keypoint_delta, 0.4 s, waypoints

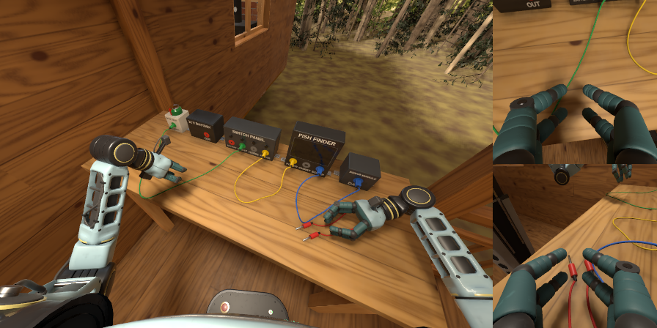R 258 491 196, -90 41 -13, -13 1 99, 20, tips 19 -18 131, 19 18 131, -19 18 131, -19 -18 131. L -245 452 369, 26 87 42, 85 0 -53, 20, tips 19 18 131, 19 -18 131, -19 -18 131, -19 18 131. Base. Camera 566, 0 74 67, 100 0 0

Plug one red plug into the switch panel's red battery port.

R499507503501497495499496486t500500500i500500500m500500500r500500500 L499500500504500498497500503i500500500m500500500r500500500 B500500500
